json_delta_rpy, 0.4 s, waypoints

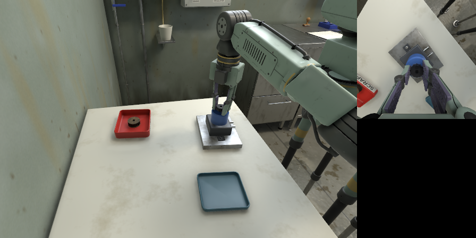R 538 -90 976, 0 0 -100, -68 73 0, 27. Base. Camera 788 432 1340, -16 -79 -60, -98 20 1

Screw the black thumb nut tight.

{"arm": {"position": {"x": -0.7, "y": 0.5, "z": 0.2}, "rotation": {"roll": 0.0, "pitch": 0.0, "yaw": -47.6}, "grip": 0.00}, "base": {"forward": -0.6, "left": 0.3, "turn_left": 0.0}}
